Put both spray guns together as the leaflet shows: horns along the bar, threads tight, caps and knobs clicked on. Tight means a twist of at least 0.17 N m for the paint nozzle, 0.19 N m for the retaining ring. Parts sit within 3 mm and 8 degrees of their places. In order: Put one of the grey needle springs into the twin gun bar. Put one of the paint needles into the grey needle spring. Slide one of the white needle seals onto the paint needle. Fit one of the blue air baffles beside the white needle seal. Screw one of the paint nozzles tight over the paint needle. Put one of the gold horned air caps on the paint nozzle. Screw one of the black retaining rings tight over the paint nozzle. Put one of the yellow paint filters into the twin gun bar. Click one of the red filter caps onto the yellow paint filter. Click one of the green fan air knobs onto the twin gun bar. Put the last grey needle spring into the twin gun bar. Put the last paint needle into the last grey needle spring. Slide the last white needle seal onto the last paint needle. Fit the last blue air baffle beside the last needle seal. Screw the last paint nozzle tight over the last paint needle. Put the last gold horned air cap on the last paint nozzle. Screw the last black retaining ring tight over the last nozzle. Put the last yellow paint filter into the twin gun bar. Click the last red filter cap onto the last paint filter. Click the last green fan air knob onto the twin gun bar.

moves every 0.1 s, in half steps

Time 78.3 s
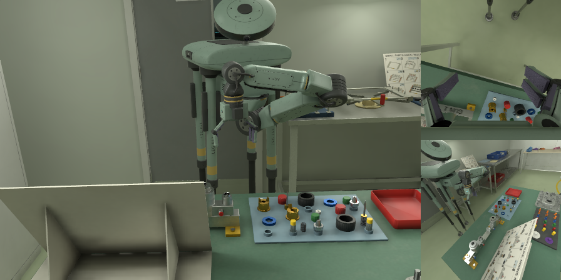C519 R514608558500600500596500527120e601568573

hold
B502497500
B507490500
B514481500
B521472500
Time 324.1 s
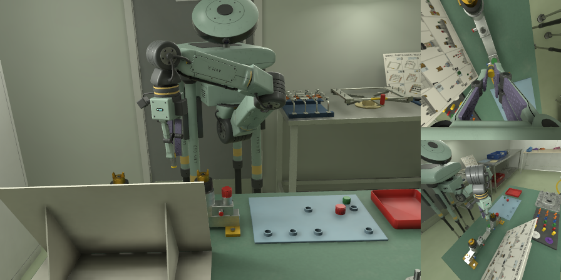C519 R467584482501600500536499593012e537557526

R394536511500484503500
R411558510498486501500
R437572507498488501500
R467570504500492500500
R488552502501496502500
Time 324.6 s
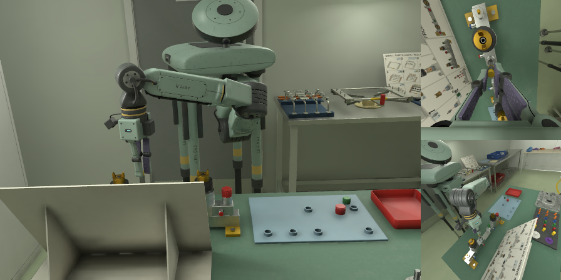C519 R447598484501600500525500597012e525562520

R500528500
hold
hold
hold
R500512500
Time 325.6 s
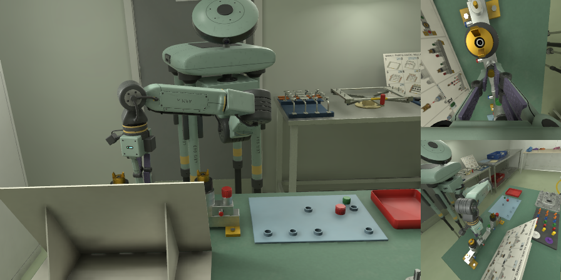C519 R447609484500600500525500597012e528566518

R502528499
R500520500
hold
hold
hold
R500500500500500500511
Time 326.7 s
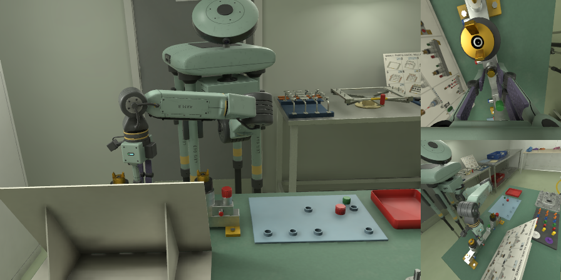C519 R447612484500600501525500597024e529568518

R503452500
R520428502
R542420505499498498500
R573432505
R596456505500498500515
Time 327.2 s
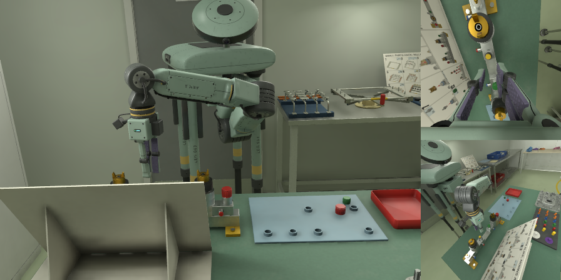C519 R455596485500600500524500597024e533561522

R610476506
R613484507500498500500
R616490507
R616494507502498499500
R617498509502496499500
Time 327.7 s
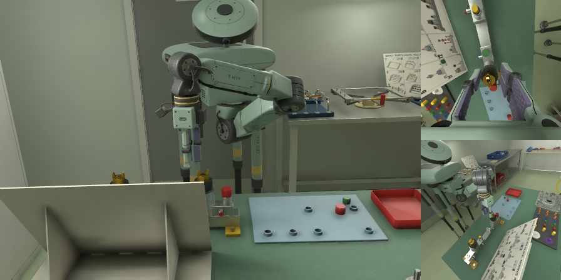C519 R484591486500600499523501597039e556561531

R613502507
R616504507502498499500
R616506507
R613508507502498499500
R616512507
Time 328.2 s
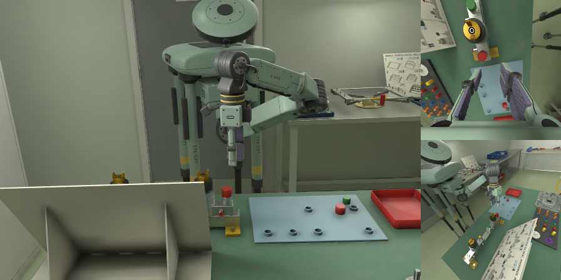C519 R513592488499600500521501598039e576566543

R612512508502498499500
R614514508e552518558
R614516508502498499500e546500570
R613520507500498500500e541498570
R612520505499498498500
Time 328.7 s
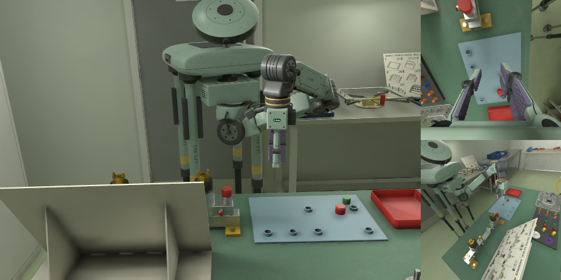C519 R542596490499600500519500598039e589570559

R613524507499498498500e532510559
R612528508502498499500e526502558
R609530508502498499500e523508551
R607538506
R605546506499496498500
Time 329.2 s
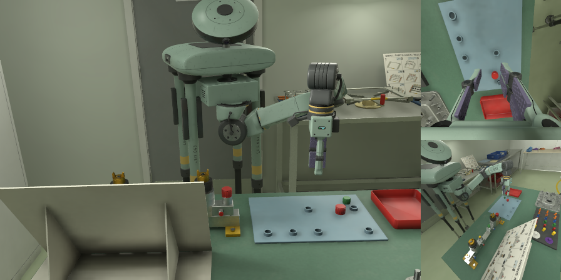C519 R571604492500600500518500598039e596573572

R589558505e519520536
R571564505e513508536
R541560503e510510525
R517550502
R502528499
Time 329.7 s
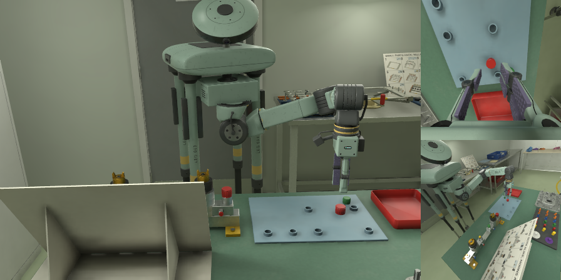C519 R586618493500600500517500599039e600578579

R500510500
hold
hold
R499524498
R499548498
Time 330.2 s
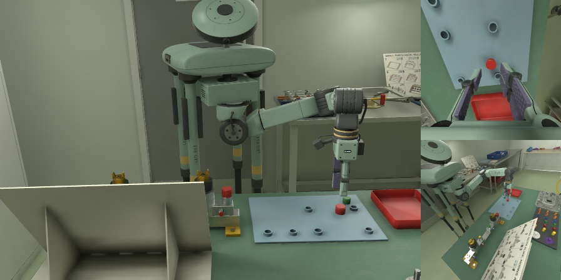C519 R586621493500600500516500599039e601580580

R500562500
R501556502
R498542501
R500528500500500500484
R500514500
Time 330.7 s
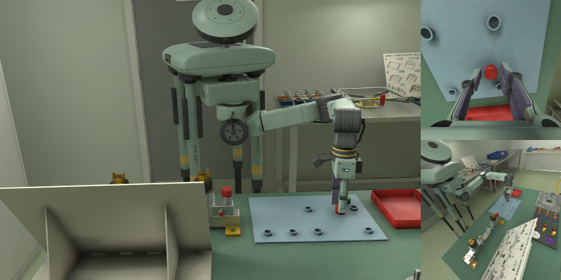C519 R586634493500600500516500599039e602586580

R500506500
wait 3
R500500500500500500495
hold
hold
R497476500
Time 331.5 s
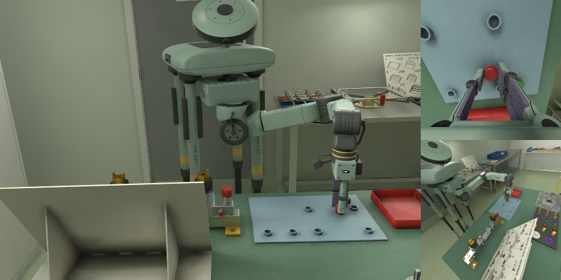C519 R586634493500600500516500599027e603586581

R494448499500502500500
R479420499500504500500
R462406497500506500500
R439404495500508500500
R422412496500508500500
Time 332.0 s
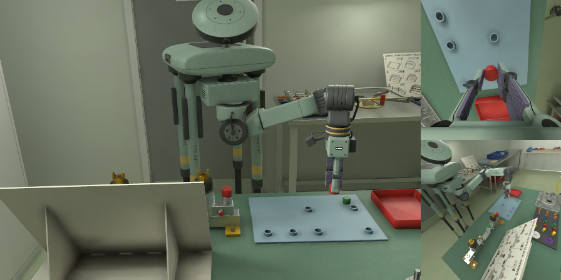C519 R579615492500600499520501598027e599576578

R408426494501508502500
R403436494501508502500
R397446493501508502500
R391452492500506500500
R388460492500506500500
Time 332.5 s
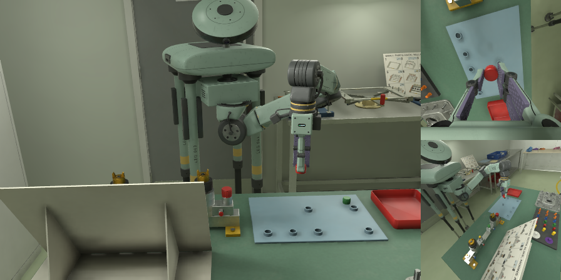C519 R553599491500600500527500596027e591566568

R390466494500508500500
R388470492501508502500e455466454
R387472493501508502500e455482444
R383476491498506501500e453498432
R386484492498506501500
